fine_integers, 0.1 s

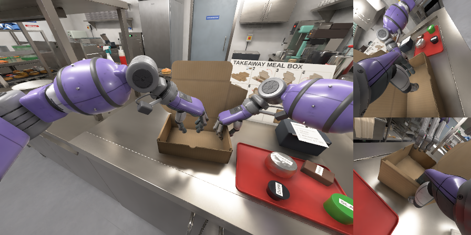R 567 -95 931, 1 0 -100, -7 100 0, 3, tips 14 39 122, 22 57 125, 4 57 123, -13 56 122. L 486 36 1015, 16 -7 -99, -27 96 -11, 30, tips 15 -24 124, 21 -69 125, 4 -70 126, -12 -70 121. Base. Head 13 36. Camera 188 20 1272, 79 18 -58, 22 -98 0
56749,-9546,93093,-1105,31345,15,344,1419,3860,12219,2150,5704,12458,356,5704,12324,-1287,5615,12191,48571,3612,101490,-4230,29609,-1336,3016,1501,-2429,12418,2120,-6917,12527,367,-6972,12570,-1244,-7034,12136,0,0,0,2194,6198

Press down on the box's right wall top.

56988,-8775,93093,-2334,31278,18,0,1849,6496,10990,1983,3735,11535,404,5097,12019,-1230,5145,11994,48579,-586,101383,-3394,29824,-353,2956,1460,-2416,12410,2117,-6846,12547,365,-6957,12565,-1252,-7063,12076,7,-7,-1,2199,6199
